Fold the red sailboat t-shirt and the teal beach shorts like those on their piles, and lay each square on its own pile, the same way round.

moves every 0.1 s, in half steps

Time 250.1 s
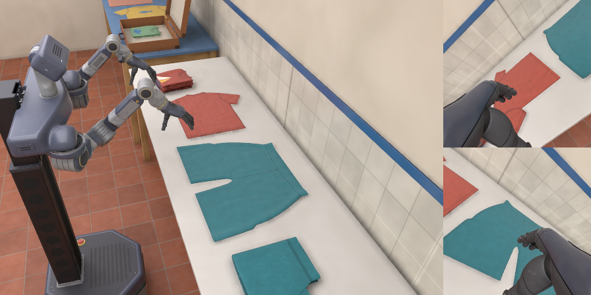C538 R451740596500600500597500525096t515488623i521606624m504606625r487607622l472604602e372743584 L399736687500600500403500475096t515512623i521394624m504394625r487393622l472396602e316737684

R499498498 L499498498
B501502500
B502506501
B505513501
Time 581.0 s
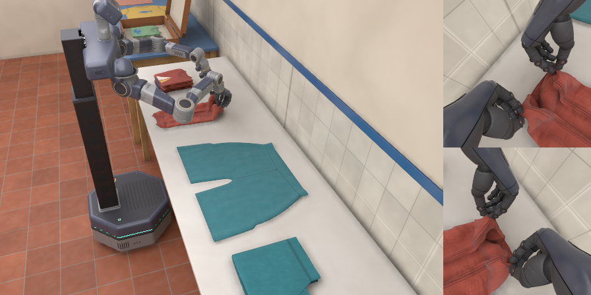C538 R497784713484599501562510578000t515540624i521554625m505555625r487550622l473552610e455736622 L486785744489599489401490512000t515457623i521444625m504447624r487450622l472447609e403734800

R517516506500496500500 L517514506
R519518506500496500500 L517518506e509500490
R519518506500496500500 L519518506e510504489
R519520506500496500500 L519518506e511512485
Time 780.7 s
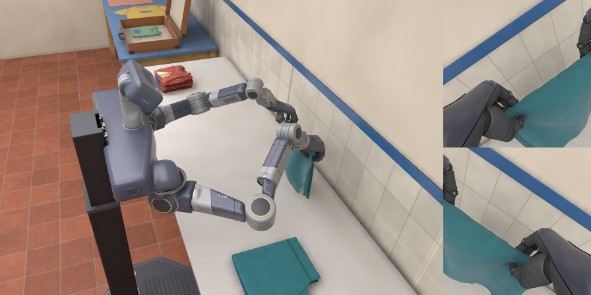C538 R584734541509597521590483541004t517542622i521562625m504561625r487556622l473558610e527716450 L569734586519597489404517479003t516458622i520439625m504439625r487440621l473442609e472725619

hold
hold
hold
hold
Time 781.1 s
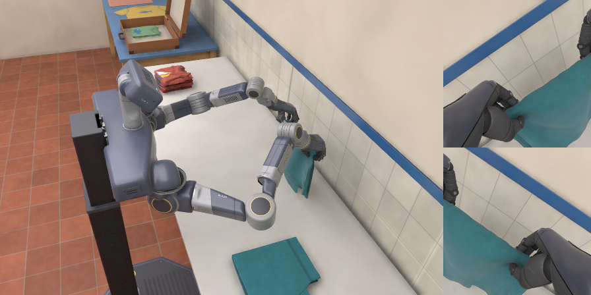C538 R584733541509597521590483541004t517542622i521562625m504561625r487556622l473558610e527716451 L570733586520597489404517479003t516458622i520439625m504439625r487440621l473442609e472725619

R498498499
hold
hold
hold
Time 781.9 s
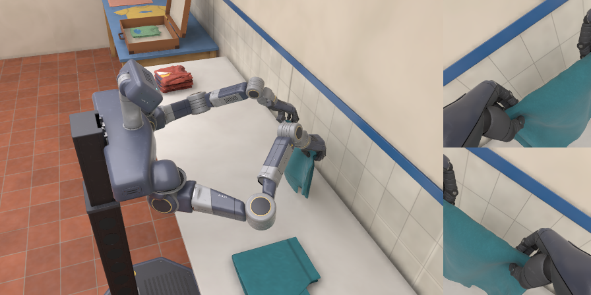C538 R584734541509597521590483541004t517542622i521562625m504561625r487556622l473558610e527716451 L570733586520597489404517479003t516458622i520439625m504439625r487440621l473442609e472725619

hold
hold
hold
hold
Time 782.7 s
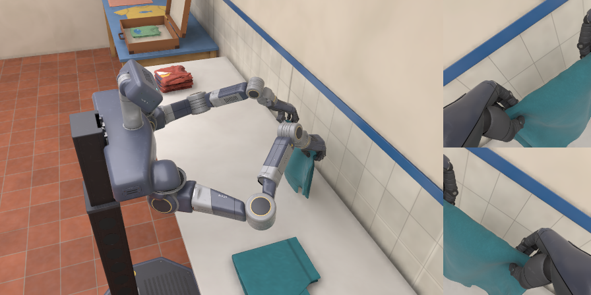C538 R584734541509597521590483541004t517542622i521562625m504561625r487556622l473558610e527716451 L570733586520597489404517479003t516458622i520439625m504439625r487440621l473442609e472725619

hold
hold
B498495500
B496486500
B493475500
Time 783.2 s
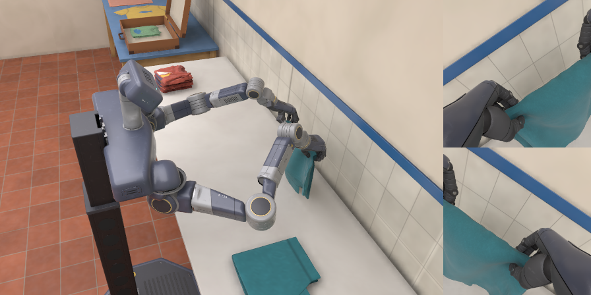C538 R584734540509597521590483541004t517542622i521562625m504561625r487556622l473558610e528716448 L570734585520597488404517479003t516458622i520439625m504439625r487440621l473442609e472725617

B490467500
B487459499
B486452499
B484446500
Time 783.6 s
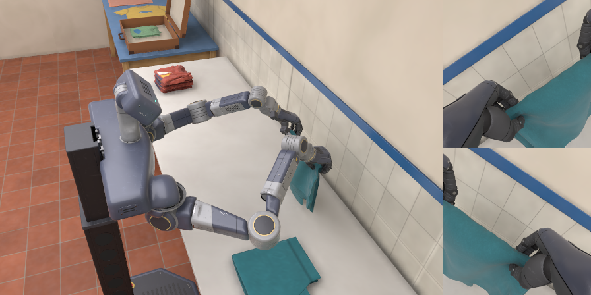C538 R586734523509597521590483541004t517542622i521562625m504561625r487556622l473558610e529716429 L571733568520597489404517480003t516458622i520439625m504439625r487440621l473442609e474725598

B483441500
B482438500
B481436500
B480436500
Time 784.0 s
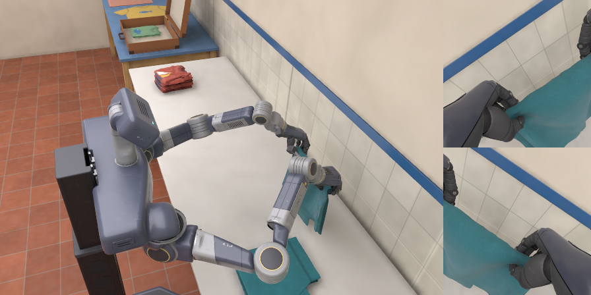C538 R588734492509597521590483541004t517542622i521562625m504561625r487556622l473558610e531716402 L573733537520597489404517479003t516458622i520439625m504439625r487440621l473442609e476725570

B481436499
B482439499
B483442500
B484447500
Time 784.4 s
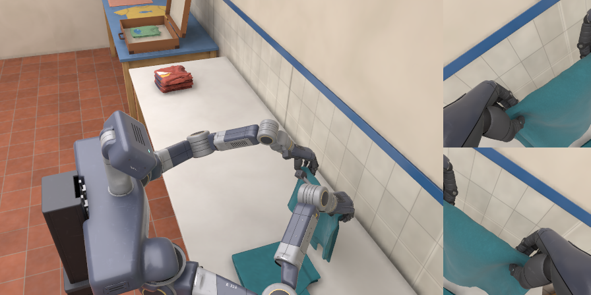C538 R590734463509597521590483541004t517542622i521562625m504561625r487556622l473558610e533716373 L576733508520597489404517480003t516458622i520439625m504439625r487440621l473442609e478725542

B486453500
B488461500
B491469500
B493478500
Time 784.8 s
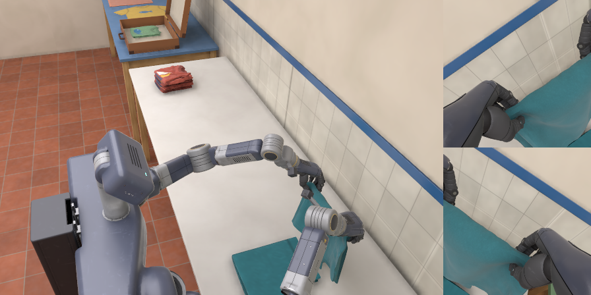C538 R592734444509597522590483541004t517542622i521562625m504561625r487556622l473558610e534716355 L577733489520597489404517480003t516458622i520439625m504439625r487440621l473442609e479725523

B496487500
hold
hold
R497498503 B500500500
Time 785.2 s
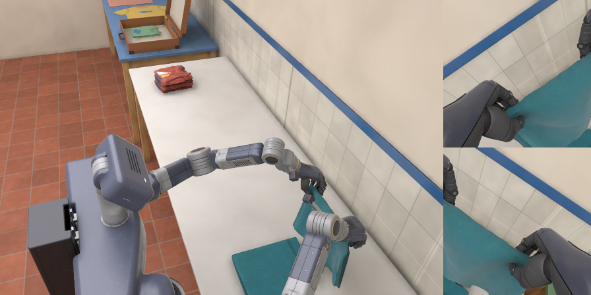C538 R592734441509597521590483541004t517542622i521562625m504561625r487556622l473558610e535716351 L577733486520597489404517480003t516458622i520439625m504439625r487440621l473442609e480725520

hold
hold
hold
hold
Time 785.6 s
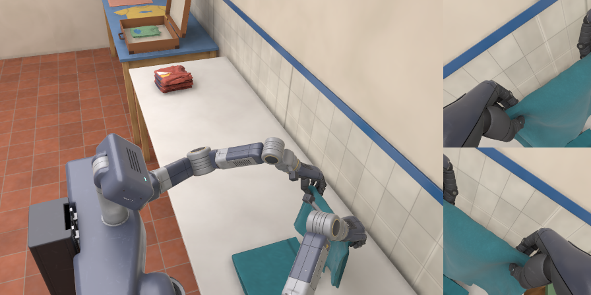C538 R592734441509597521590483541004t517542622i521562625m504561625r487556622l473558610e535716351 L577733486520597489404517480003t516458622i520439625m504439625r487440621l473442609e480725519

hold
hold
hold
hold
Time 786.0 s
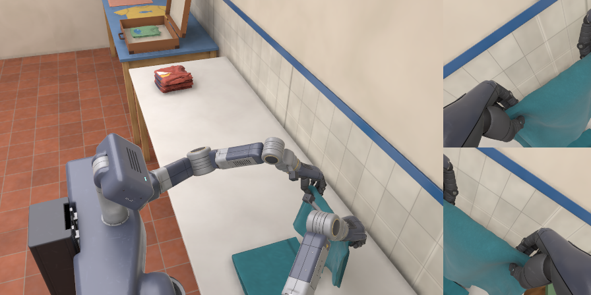C538 R592734441509597521590483541004t517542622i521562625m504561625r487556622l473558610e535716351 L577733486520597489404517480003t516458622i520439625m504439625r487440621l473442609e480725519

hold
hold
hold
hold
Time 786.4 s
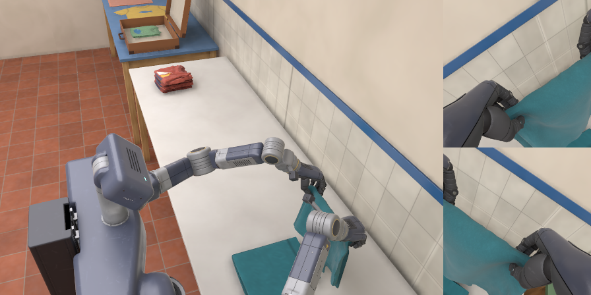C538 R592734441509597521590483541004t517542622i521562625m504561625r487556622l473558610e535716351 L577733486520597489404517480003t516458622i520439625m504439625r487440621l473442609e480725519

hold
hold
hold
hold
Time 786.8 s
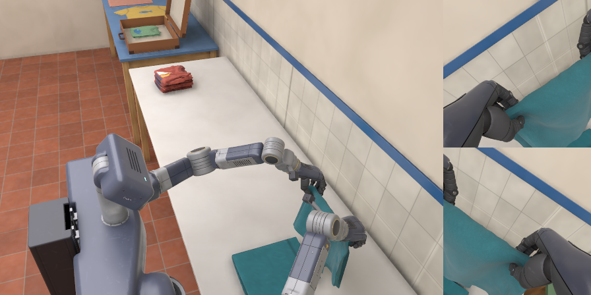C538 R592734441509597521590483541004t517542622i521562625m504561625r487556622l473558610e535716351 L577733486520597489404517480003t516458622i520439625m504439625r487440621l473442609e480725519

hold
hold
hold
hold
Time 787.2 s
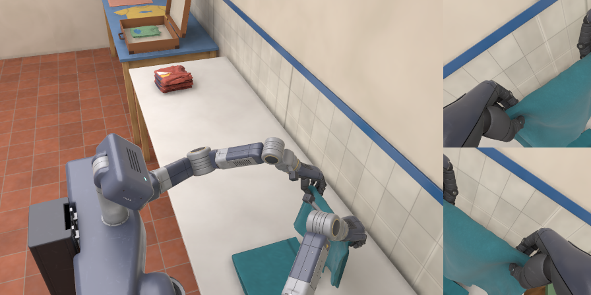C538 R592734441509597521590483541004t517542622i521562625m504561625r487556622l473558610e535716351 L577733486520597489404517480003t516458622i520439625m504439625r487440621l473442609e480725519

hold
hold
hold
hold
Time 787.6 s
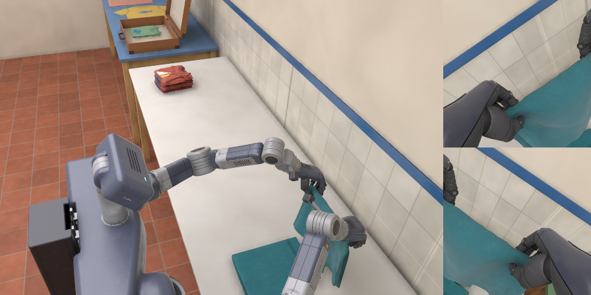C538 R592734441509597521590483541004t517542622i521562625m504561625r487556622l473558610e535716351 L577733486520597489404517480003t516458622i520439625m504439625r487440621l473442609e480725519

hold
hold
hold
hold
hold
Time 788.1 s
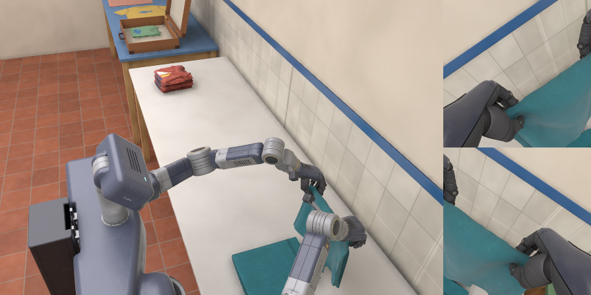C538 R592734441509597521590483541004t517542622i521562625m504561625r487556622l473558610e535716351 L577733486520597489404517480003t516458622i520439625m504439625r487440621l473442609e480725519

hold
hold
R511500504 L511500504
R527502508 L524504509
R533504508499500502500 L531506509499500502500
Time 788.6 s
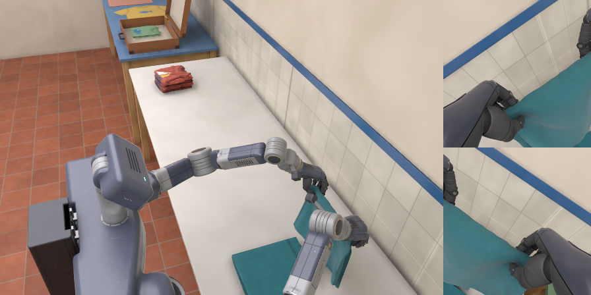C538 R595734442509597521590483541004t517542622i521562625m504561625r487556622l473558610e535716353 L580734487519597489404517480003t516458622i520439625m504439625r487440621l473442609e481725518

R533506508 L531508509499498502500
R531508507 L529508508
R527512508500498500500 L526510509500498500500
R525514507 L524514509
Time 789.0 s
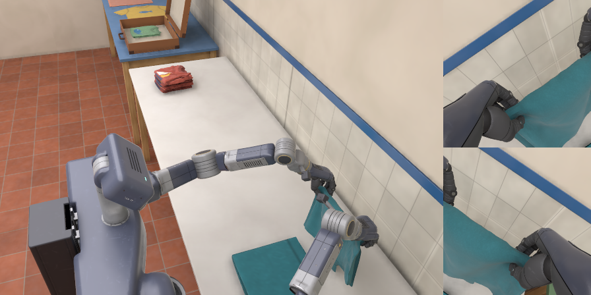C538 R602737444507598521590485542004t517542622i521562625m504561625r487556622l473558610e536717358 L587737489518598488404515478003t516458622i520439625m504439625r487440621l473442609e485724514

R523516506499500502500 L521518507
R518520504 L513520505499498502500
R510522501 L508522503
R503526499500500500500e502506505 L502530501
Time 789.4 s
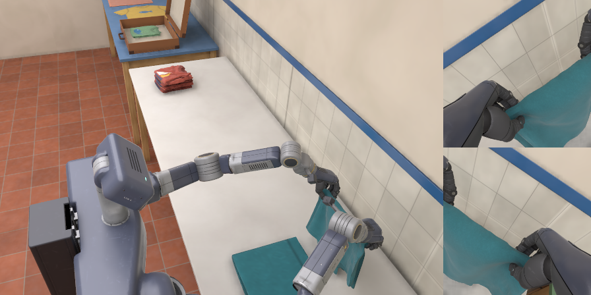C538 R607741445506598520590486542004t517542622i521562625m504561625r487556622l473558610e537719361 L591742490517598488404514478003t516458622i520439625m504439625r487440621l473442609e487725511

R496532499 L496536501e494518504
R494536498 L494536500
R492534497501500498500 L490530499499500497500
R483528494501500496500 L480528495499500496500
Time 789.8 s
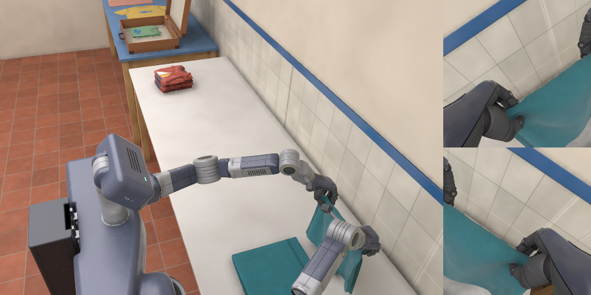C538 R607748445506598520590486542004t517542622i521562625m504561625r487556622l473558610e536722359 L591749490517598488404514478003t516458622i520439625m504439625r488440621l473442609e485729513

R472520490502500494500 L471520492502500494500
R460514486501500492500 L460514488503500492500
R452512485501500492500 L450512484503500492500
R447512483503500492500 L446512485502500494500
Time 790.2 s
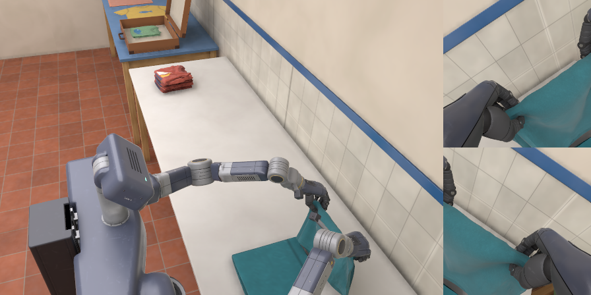C538 R601753443511597521589481542004t517542622i521562625m504561625r487556622l473558610e534727352 L585753488522597489404519478003t516458622i520439625m504439625r488440621l473442609e478737518

R445514482503500492500 L446514485502500494500e467528522
R449516482503500492500 L450516484503500492500e467526520
R453516483503500492500 L452518485503500492500
R456520486502498494500 L454520486503500492500
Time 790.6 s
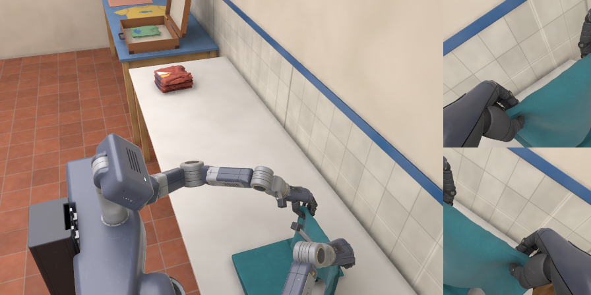C538 R590757439517596524588475541004t517542622i521562625m504561625r487556622l473558610e530733343 L574757484528596491406525478003t516458622i520439625m504439625r488440621l473442609e470744522

R456520486503498492500e482522472 L455520488505500493500
R457520485503500492500 L458520487505500493500
R457522485503500492500 L456522486503500492500
R458522487503500492500 L456522486503500492500
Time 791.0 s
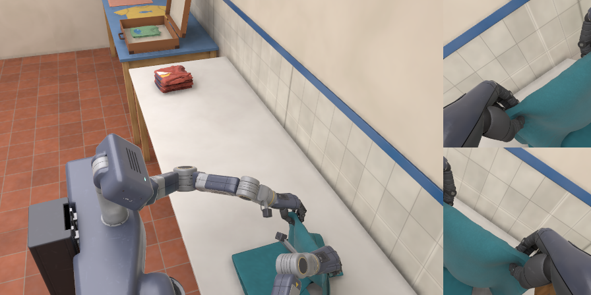C538 R580762436523594526585468541004t517543622i521562625m504561625r487556622l473557610e526739336 L564762481534594494408532479003t516458622i520439625m504439625r488440621l473442609e463752524

R458522487503500491500 L458522487503500492500e463532502
R459522485503500491500 L460522488503500492500e463530502
R459522485503500492500 L458522487503500492500e463532497
R459522485502500494500 L458522487503500492500e462534495
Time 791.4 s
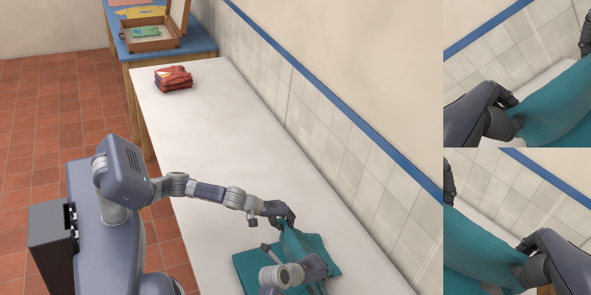C538 R571767433529591528583461540004t517543622i521562625m504561625r487556622l473557610e519747332 L555767478540592496410538479003t516458622i520439625m504439625r488440621l473442609e455759524

R458522487501500492500 L460522488503500492500e462534493
R460522488501500492500 L462522488503500492500e461534490
R462522487503500492500 L462522488503500492500e459532490
R462522487503500492500 L462522488502500494500
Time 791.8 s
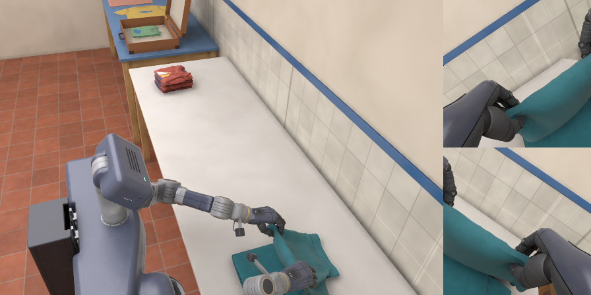C538 R563772430534589530581456540004t517543622i521562625m504561625r487556622l473557610e511755328 L547772475545589497412544480003t516458622i520439625m504439625r488440621l473442609e445767521

R462520487502500494500e463528485 L462522488502500494500
R464520487502500494500e463524485 L464520489503500492500
R466520488502500494500e460526488 L464520489503500492500
R465520490503500492500e457526489 L465520492502500494500
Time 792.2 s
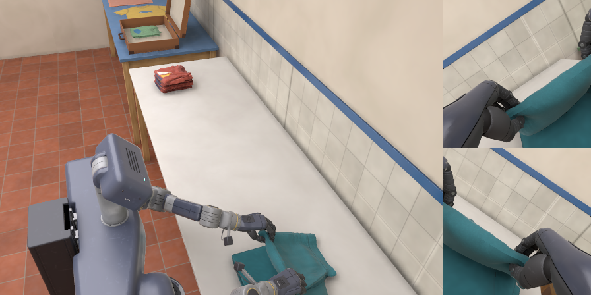C538 R555777428538587532578452539004t517543622i521562625m504561625r487556622l473558610e502762325 L540777473550587499415549481003t516458622i520439625m504439625r488440621l473442609e435774518

R465518490503500492500 L465518492502500494500
R468518489502500494500 L467516490502500494500
R470518489502500494500 L469518491502500494500
R470516489502500494500 L471518492502500494500
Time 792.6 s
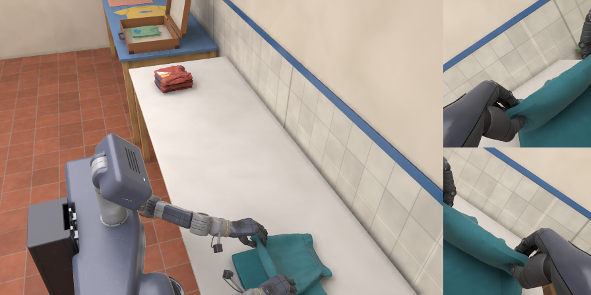C538 R549781426543584533576447538004t517543622i521562625m504561625r487556622l473558610e492767322 L533781471554584500417553482003t516458622i520439625m504439625r488440621l473442609e425778514

R472516490502500494500 L471516492502500494500
R474516491502500494500 L473514492504500495500
R476514491502500494500 L473514492501500496500
R477512492501500496500 L475514493501500496500
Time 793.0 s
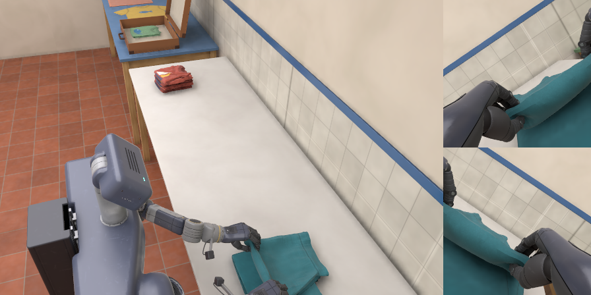C538 R543785424546582535573443537003t517543622i521562625m504561625r487556622l473558610e483769320 L528785469557582502419557483003t516458622i520439625m504439625r487440621l473442609e417778512

R479512493501500496500 L479512493501500496500
R487506495 L487506495
hold
hold
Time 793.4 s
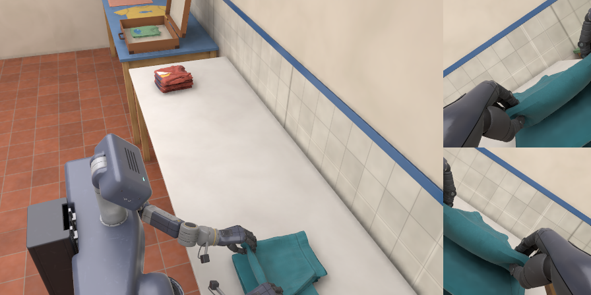C538 R541787423548581535572441536003t517543622i521562625m504561625r487556622l473557610e479769319 L525787468559581502420558483003t516458622i520439625m504439625r488440621l473442609e414778513

hold
hold
L497498501
R496500499 L496500501501500498500
R492502497 L492502499
